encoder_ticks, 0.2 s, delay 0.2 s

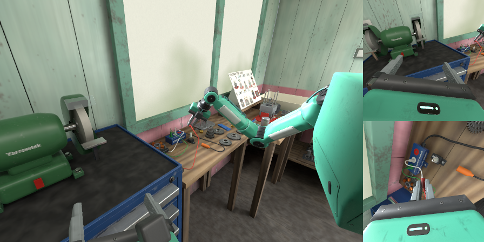R joints 34 28 -15 109 29 -104 -87, 652 -305 146, 49 1 -87, -82 -32 -47, 11. L joints 12 7 38 134 69 -84 129, 512 347 283, 86 -51 -7, -50 -79 -34, 110. Torso joints 602. Base. Camera 320 482 539, 41 -82 -40, -89 -45 1
2434,2363,1883,3285,2380,868,1060,11,2183,2128,2479,3568,2837,1095,3512,110,602,0,0,2048

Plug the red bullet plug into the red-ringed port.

2449,2318,1966,3225,2385,886,1153,0,2182,2128,2479,3567,2838,1095,3511,110,603,0,0,2048
